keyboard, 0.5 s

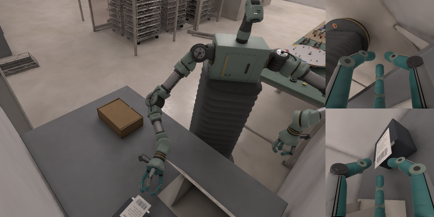R -23 887 434, -31 17 -94, 6 98 16, 36, tips 0 -26 146, 23 13 147, -22 13 147. L 668 857 655, 0 100 0, 49 0 -87, 21, tips 0 19 146, 16 -9 147, -16 -9 146. Base. Camera 976, 3 67 74, 100 -5 0

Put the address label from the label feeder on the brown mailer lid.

R> a6 f12 s17 q1 x1
